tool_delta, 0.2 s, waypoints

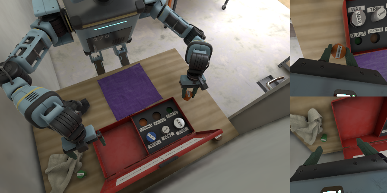R -195 692 101, 13 96 -24, 90 -1 45, 110. L 260 738 384, 3 95 -30, -100 0 -9, 41. Base. Camera 1690, 4 89 45, 100 -5 0

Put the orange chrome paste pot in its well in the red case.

R500500500 L520544506499500501490
